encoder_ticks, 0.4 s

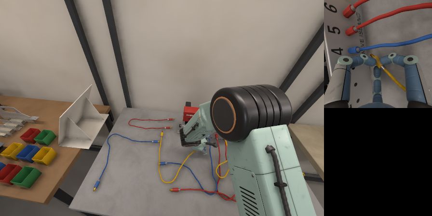R joints -20 39 112 -85 36 -38, 530 47 893, 44 -44 -78, -55 55 -62, 13, tips 0 -13 130, 14 6 132, -14 6 132. Torso joints 305. Base. Camera 54 222 1565, 75 11 -66, 14 -99 0
1822,2496,3324,1079,2461,1613,13,0,-13,130,14,6,132,-14,6,132,305,0,0,2048

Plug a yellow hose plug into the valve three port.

1804,2492,3330,1079,2481,1590,0,0,-10,129,1,2,123,-1,3,123,305,0,0,2048
